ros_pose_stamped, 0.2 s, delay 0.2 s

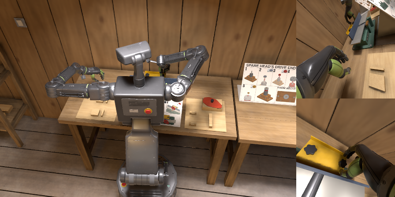R 491 -121 152, -6 0 -100, 97 -22 -6, 47, tips 15 16 124, 24 78 125, 6 78 125, -10 41 64, -21 39 58. L 401 352 168, 13 -23 -97, -48 84 -26, 24, tips 15 -27 124, 21 -66 126, 5 -66 125, -13 -67 121, -27 -68 110. Base. Camera -1079 -141 1501, 69 6 -72, 5 -100 -3
right_pose: {position: {x: 0.4910, y: -0.1214, z: 0.1522}, orientation: {x: -0.779, y: -0.626, z: 0.021, w: 0.019}}
right_gripper: {position: 0.0472}
right_thumb: {thumb_x: 0.0149, thumb_y: 0.0158, thumb_z: 0.1240}
right_index: {index_x: 0.0239, index_y: 0.0778, index_z: 0.1252}
right_middle: {middle_x: 0.0060, middle_y: 0.0783, middle_z: 0.1250}
right_ring: {ring_x: -0.0103, ring_y: 0.0414, ring_z: 0.0644}
right_little: {little_x: -0.0212, little_y: 0.0387, little_z: 0.0583}
left_pose: {position: {x: 0.4014, y: 0.3516, z: 0.1684}, orientation: {x: -0.255, y: 0.958, z: -0.127, w: 0.033}}
left_gripper: {position: 0.0239}
left_thumb: {thumb_x: 0.0152, thumb_y: -0.0271, thumb_z: 0.1238}
left_index: {index_x: 0.0209, index_y: -0.0662, index_z: 0.1257}
left_middle: {middle_x: 0.0045, middle_y: -0.0658, middle_z: 0.1248}
left_ring: {ring_x: -0.0127, ring_y: -0.0667, ring_z: 0.1213}
left_little: {little_x: -0.0273, little_y: -0.0684, little_z: 0.1095}
base: {forward: 0.0000, left: 0.0000, turn_left: 0.000}

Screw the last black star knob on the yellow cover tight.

right_pose: {position: {x: 0.4906, y: -0.1216, z: 0.1519}, orientation: {x: -0.495, y: -0.868, z: 0.025, w: 0.017}}
right_gripper: {position: 0.0471}
right_thumb: {thumb_x: 0.0154, thumb_y: 0.0160, thumb_z: 0.1240}
right_index: {index_x: 0.0239, index_y: 0.0782, index_z: 0.1251}
right_middle: {middle_x: 0.0063, middle_y: 0.0786, middle_z: 0.1248}
right_ring: {ring_x: -0.0103, ring_y: 0.0404, ring_z: 0.0654}
right_little: {little_x: -0.0214, little_y: 0.0388, little_z: 0.0597}
left_pose: {position: {x: 0.4015, y: 0.3516, z: 0.1680}, orientation: {x: -0.255, y: 0.958, z: -0.127, w: 0.033}}
left_gripper: {position: 0.0243}
left_thumb: {thumb_x: 0.0152, thumb_y: -0.0272, thumb_z: 0.1238}
left_middle: {middle_x: 0.0045, middle_y: -0.0659, middle_z: 0.1248}
left_ring: {ring_x: -0.0128, ring_y: -0.0663, ring_z: 0.1212}
left_little: {little_x: -0.0274, little_y: -0.0685, little_z: 0.1095}
